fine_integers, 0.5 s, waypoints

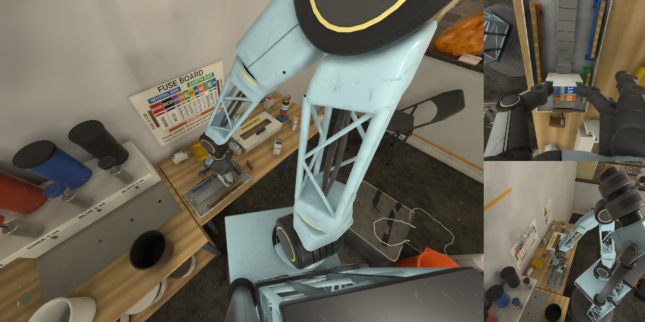R 385 229 76, 3 1 -100, 85 53 3, 37, tips 0 -31 174, 30 100 174, 0 30 177, -30 95 176. Camera 9 192 757, 55 -8 -83, -15 -99 0
38537,22948,7599,15064,27317,429,3708,0,-3061,17405,3034,10007,17447,0,2976,17653,-3034,9509,17595

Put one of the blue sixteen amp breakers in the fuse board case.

38465,22908,7966,15088,27363,250,2255,0,572,15804,3034,9973,17464,0,-2544,14616,-3034,9481,17607
